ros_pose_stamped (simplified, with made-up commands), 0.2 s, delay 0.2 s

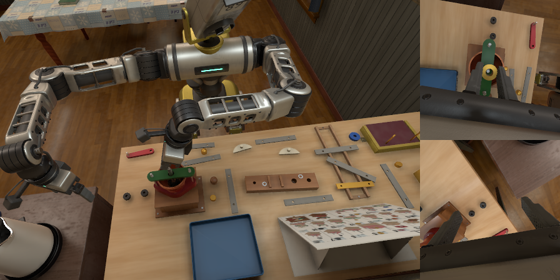R 447 -454 223, 0 0 -100, -37 -93 0, 107. L 406 -176 267, -4 -42 -91, -99 10 0, 25. Base. Camera 745 -62 827, -57 3 -82, 12 99 -4
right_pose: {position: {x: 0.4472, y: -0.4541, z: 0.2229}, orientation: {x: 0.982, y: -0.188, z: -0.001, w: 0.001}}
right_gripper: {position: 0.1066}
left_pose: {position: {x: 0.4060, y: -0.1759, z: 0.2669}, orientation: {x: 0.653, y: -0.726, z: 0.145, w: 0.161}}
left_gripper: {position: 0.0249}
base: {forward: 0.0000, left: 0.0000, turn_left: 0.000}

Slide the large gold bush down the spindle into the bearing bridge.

right_pose: {position: {x: 0.4472, y: -0.4542, z: 0.2228}, orientation: {x: 0.982, y: -0.188, z: -0.001, w: 0.001}}
left_pose: {position: {x: 0.4061, y: -0.1751, z: 0.2618}, orientation: {x: 0.653, y: -0.726, z: 0.144, w: 0.160}}
left_gripper: {position: 0.0000}
